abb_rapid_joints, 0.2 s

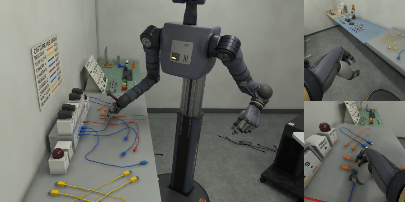R joints -29 10 5 108 -34 -98 160, 205 -453 36, 30 -48 -83, -85 -53 0, 13, tips 17 27 106, 17 67 108, 6 44 74, -10 40 66, -22 39 60. L joints -46 13 52 137 70 -67 9, 265 371 240, 19 -49 -85, -93 -37 0, 17, tips 15 -24 124, 15 -69 125, 6 -43 74, -10 -40 66, -22 -39 59. Torso joints 908. Base. Camera 1280 556 776, -78 -49 -40, -55 84 5
T_ROB_R: MoveAbsJ [-29.2,10.1,4.5,108.0,-34.3,-97.6,160.0], vmax, fine, tool0;
T_ROB_R: g_MoveTo 13.2;
T_ROB_R: Set_thumb [17.0,27.1,106.0];
T_ROB_R: Set_index [17.2,67.1,107.9];
T_ROB_R: Set_middle [6.5,43.6,74.5];
T_ROB_R: Set_ring [-10.0,40.3,66.3];
T_ROB_R: Set_little [-21.5,39.0,60.0];
T_ROB_L: MoveAbsJ [-45.5,12.6,51.6,136.9,70.3,-67.4,8.5], vmax, fine, tool0;
T_ROB_L: g_MoveTo 17.0;
T_ROB_L: Set_thumb [15.2,-24.4,124.4];
T_ROB_L: Set_index [14.8,-69.2,125.4];
T_ROB_L: Set_middle [6.2,-43.5,73.9];
T_ROB_L: Set_ring [-9.6,-40.4,65.6];
T_ROB_L: Set_little [-21.6,-38.7,59.3];
Set_torso [908.4];
Set_base [0.0,0.0,0.0];

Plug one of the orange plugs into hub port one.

T_ROB_R: MoveAbsJ [-28.7,10.3,4.8,107.2,-34.0,-97.3,159.8], vmax, fine, tool0;
T_ROB_R: g_MoveTo 13.0;
T_ROB_R: Set_thumb [17.0,27.0,106.0];
T_ROB_R: Set_index [16.8,67.0,108.0];
T_ROB_R: Set_middle [6.0,43.6,74.3];
T_ROB_R: Set_ring [-10.0,40.2,66.6];
T_ROB_R: Set_little [-21.3,39.1,60.2];
T_ROB_L: MoveAbsJ [-45.5,12.6,51.6,136.9,70.2,-67.4,8.6], vmax, fine, tool0;
T_ROB_L: g_MoveTo 16.5;
T_ROB_L: Set_thumb [15.1,-24.5,124.4];
T_ROB_L: Set_index [14.6,-68.7,125.3];
T_ROB_L: Set_middle [5.8,-43.3,73.7];
T_ROB_L: Set_ring [-9.7,-39.7,65.1];
T_ROB_L: Set_little [-21.4,-38.7,59.4];
